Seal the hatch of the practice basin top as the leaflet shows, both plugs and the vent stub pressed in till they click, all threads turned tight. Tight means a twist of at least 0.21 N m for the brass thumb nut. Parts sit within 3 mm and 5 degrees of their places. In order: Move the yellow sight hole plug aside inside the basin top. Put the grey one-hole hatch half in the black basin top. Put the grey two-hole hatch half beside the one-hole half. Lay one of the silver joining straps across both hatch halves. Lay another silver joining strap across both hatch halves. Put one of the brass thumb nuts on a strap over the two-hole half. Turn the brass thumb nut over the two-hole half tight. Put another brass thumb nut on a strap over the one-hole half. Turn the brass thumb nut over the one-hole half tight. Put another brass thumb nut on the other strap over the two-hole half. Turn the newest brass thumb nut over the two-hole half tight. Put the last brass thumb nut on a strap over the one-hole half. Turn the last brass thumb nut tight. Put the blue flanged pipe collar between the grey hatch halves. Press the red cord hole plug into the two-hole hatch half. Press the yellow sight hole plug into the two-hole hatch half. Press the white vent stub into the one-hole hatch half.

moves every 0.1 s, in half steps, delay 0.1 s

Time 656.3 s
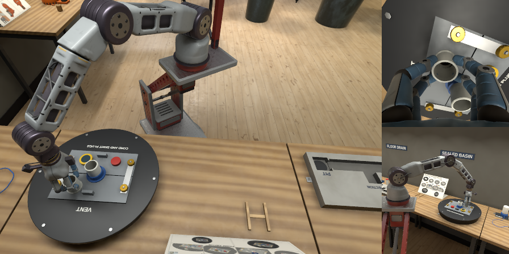C548 R395678345500600500472500596025t520479645i518521646m482520646r482478645e443563407

R500526500i502459477m502460478r502541478
R501528502
R500530500
hold
hold
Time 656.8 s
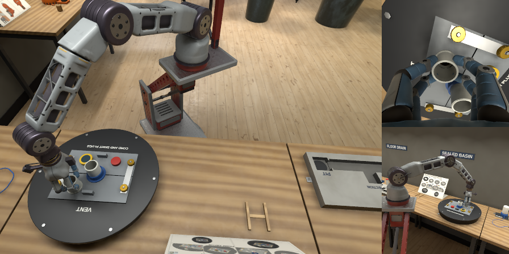C548 R395679344500600500472500596025t520480645i518521646m482521645r482478645e443563407

hold
R501520502
R501512502
R501504502
R498496501
R498496501
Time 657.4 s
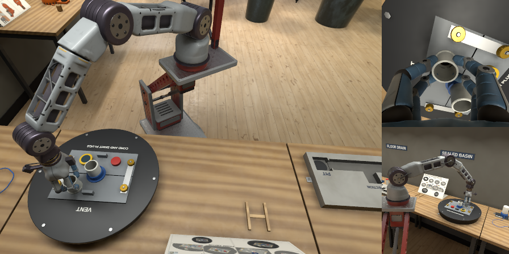C548 R395679344500600500472500596025t520480645i518521646m482521646r482478645e443563407

hold
R500496500
hold
Rt499521491i500467484m500468485r500532485
Rt500507497i500488496m500488496r500512496
Rt500499500i500500501m500500501r500500501
Ri500501500m500501500r500499500
R500498500
Rt500500499i500500499m500500499
Rt500498499i500502499m500502499r500499499
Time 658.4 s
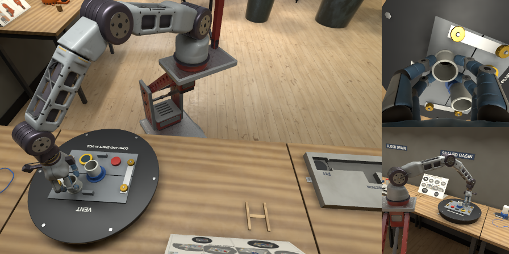C548 R395678345500600500472500596031t520476645i518524646m482523646r482475646e443562407

Rt499494500i500506500m500506500r500495500
Rt499493501i500507500m500508500r500494500
Rt499494501r500494500
Rt499498501i500503500m500503500r500498500
hold
Ri500500501r500501501
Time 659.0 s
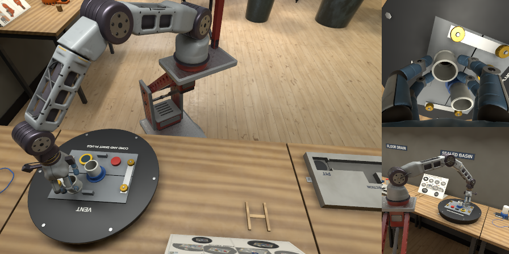C548 R395678345500600500472500596045t518470646i518531647m482531646r482470647e443562407

Ri500499500
hold
R500498500
R500490500
R502478503
R507462509495500504500
R515448516491500507500t500498500i500503500m500502500r500498499
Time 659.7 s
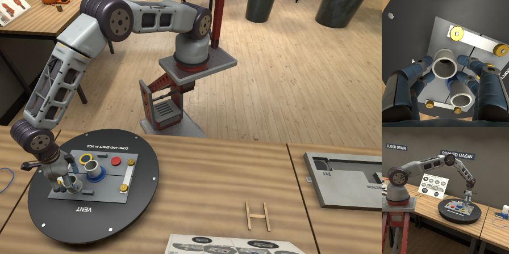C548 R395674345499600499472501596044t518470646i518530646m482531646r482470647e444558408

R524436527484498512500t500494500i500506500m500505500r500494499
R532430538478498514500t500491500i500509500m500509500r500491499
R540428548475500517500t500489500i500511500m500511500r500489500
R545430554472500519500t500490500i500511500m500511500r500489500
R551438559473498521500
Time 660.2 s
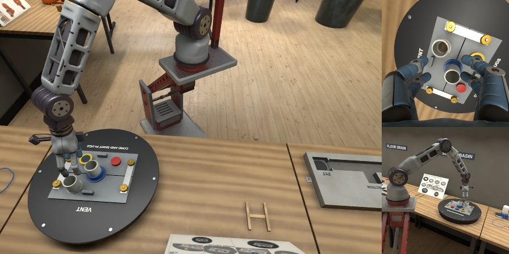C548 R403657354485597480471515594067t518458646i518541646m482541646r482459646e454529421

R555444564473498521500
R557456567472500519500
R560464570470500521500
R560474570472498519500
R558480564475496517500
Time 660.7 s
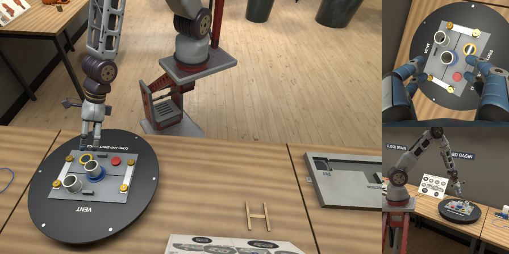C548 R418645370468584457465532588074t518455646i518545646m482545646r482455646e467510436

R546490553480498513500
R534496540483500511500
R520500522
hold
hold
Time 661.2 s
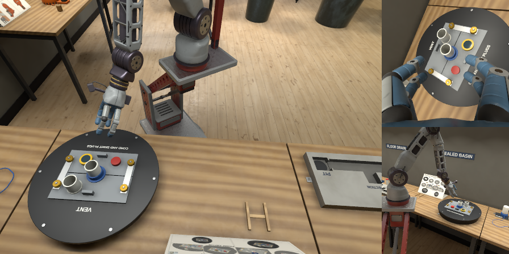C548 R426643379462576447462539584074t518455646i518545646m482545646r482455646e470507439

hold
hold
hold
hold
hold
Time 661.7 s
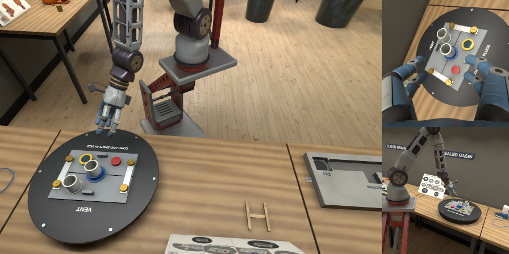C548 R425643379462576447462539584074t518455646i518545646m482545646r482455646e470507439

hold
hold
hold
hold
hold
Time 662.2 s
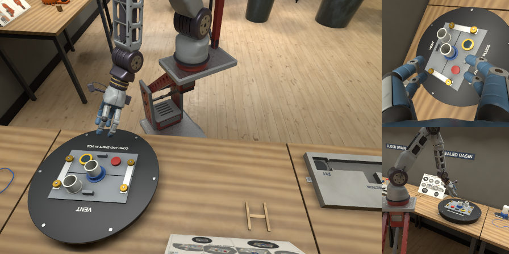C548 R425643379462576447462539584074t518455646i518545646m482545646r482455646e470507439

done
